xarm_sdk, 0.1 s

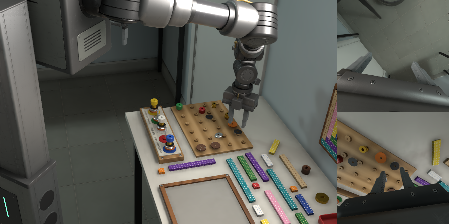R 492 -445 65, -1 0 -100, -1 -100 0, 39. L 633 172 171, 0 0 -100, 0 100 0, 110. Camera -801 -832 1010, 73 37 -57, 48 -88 3
right.set_servo_cartesian([492.4, -445.4, 65.4, -180.0, 0.4, -0.5])
right.set_gripper_position(300)
left.set_servo_cartesian([632.7, 172.1, 170.5, 180.0, 0.0, -180.0])
left.set_gripper_position(850)

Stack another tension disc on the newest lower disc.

right.set_servo_cartesian([494.4, -452.7, 64.7, -180.2, 0.2, -0.5])
left.set_servo_cartesian([632.8, 172.3, 170.4, 180.0, 0.0, -180.0])
